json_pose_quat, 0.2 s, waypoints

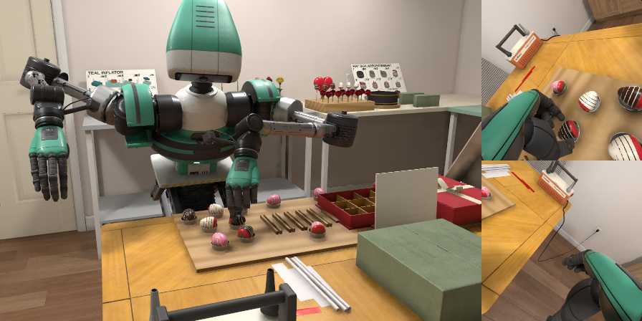R 427 -416 134, 0 0 -100, 100 0 0, 96, tips 15 -12 123, 21 106 124, 4 106 125, -13 107 122, -28 104 102. L 518 -28 45, 0 0 -100, -86 51 0, 19, tips 15 -23 125, 15 -70 125, 7 -43 74, -10 -41 66, -22 -39 60. Base. Camera 1442 -349 435, -91 33 -25, 34 94 -1
{"right": {"position": [0.427, -0.416, 0.134], "rotation": [0.000, -0.708, -0.706, 0.000], "gripper": 0.096, "thumb": [0.015, -0.012, 0.123], "index": [0.021, 0.106, 0.124], "middle": [0.004, 0.106, 0.125], "ring": [-0.013, 0.107, 0.122], "little": [-0.028, 0.104, 0.102]}, "left": {"position": [0.518, -0.028, 0.045], "rotation": [0.002, -0.495, 0.869, 0.001], "gripper": 0.019, "thumb": [0.015, -0.023, 0.125], "index": [0.015, -0.070, 0.125], "middle": [0.007, -0.043, 0.074], "ring": [-0.010, -0.041, 0.066], "little": [-0.022, -0.039, 0.060]}, "base": [0.000, 0.000, 0.000]}

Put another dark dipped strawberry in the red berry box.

{"right": {"position": [0.427, -0.415, 0.134]}, "left": {"position": [0.518, -0.028, 0.040], "rotation": [0.002, -0.498, 0.867, 0.001], "ring": [-0.010, -0.041, 0.065], "little": [-0.021, -0.039, 0.059]}}
